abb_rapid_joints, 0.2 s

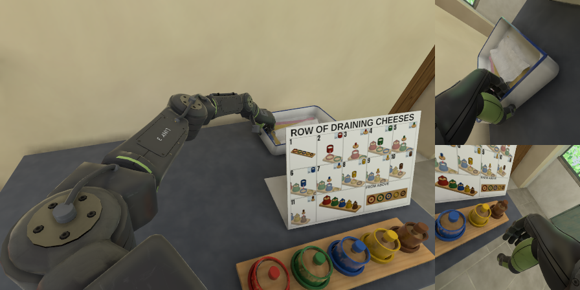R joints 93 56 -95 135 52 -80 83, 419 -169 159, 0 2 -100, 100 0 0, 28, tips 15 25 124, 21 68 125, 4 68 125, -12 69 122, -27 71 109. L joints 81 36 -111 33 138 -29 -62, 704 401 38, 23 17 -96, -84 53 -11, 14, tips 15 -34 123, 21 -63 125, 4 -63 125, -12 -64 122, -28 -65 109. Torso joints 404. Base. Head 45 42. Camera 83 60 580, 52 52 -67, 71 -71 0
T_ROB_R: MoveAbsJ [92.6,55.8,-94.7,134.6,52.4,-80.2,83.2], vmax, fine, tool0;
T_ROB_R: g_MoveTo 28.3;
T_ROB_R: Set_thumb [15.3,25.0,123.8];
T_ROB_R: Set_index [21.1,68.4,125.2];
T_ROB_R: Set_middle [4.4,68.3,124.9];
T_ROB_R: Set_ring [-12.3,68.9,121.7];
T_ROB_R: Set_little [-27.5,70.6,109.2];
T_ROB_L: MoveAbsJ [81.1,36.4,-110.6,33.3,137.8,-29.5,-61.9], vmax, fine, tool0;
T_ROB_L: g_MoveTo 13.8;
T_ROB_L: Set_thumb [15.1,-34.2,123.1];
T_ROB_L: Set_index [21.4,-63.2,125.3];
T_ROB_L: Set_middle [4.4,-62.7,125.2];
T_ROB_L: Set_ring [-12.2,-63.6,121.5];
T_ROB_L: Set_little [-27.8,-65.5,108.7];
Set_torso [403.9];
Set_base [0.0,0.0,0.0];
Set_head [44.9,42.0];

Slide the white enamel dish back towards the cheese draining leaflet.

T_ROB_R: g_MoveTo 28.6;
T_ROB_R: Set_thumb [15.4,24.8,123.9];
T_ROB_R: Set_index [21.0,68.5,125.2];
T_ROB_R: Set_middle [4.4,68.4,124.9];
T_ROB_R: Set_ring [-12.3,69.0,121.7];
T_ROB_R: Set_little [-27.4,70.8,109.2];
T_ROB_L: MoveAbsJ [81.7,37.0,-111.2,34.6,137.3,-29.1,-61.1], vmax, fine, tool0;
T_ROB_L: g_MoveTo 26.1;
T_ROB_L: Set_thumb [15.1,-23.2,124.1];
T_ROB_L: Set_index [21.4,-72.2,125.3];
T_ROB_L: Set_middle [4.4,-71.7,125.2];
T_ROB_L: Set_ring [-12.2,-72.6,121.5];
T_ROB_L: Set_little [-27.8,-74.5,108.7];
Set_base [-0.1,0.0,0.0];
Set_head [44.7,42.0];
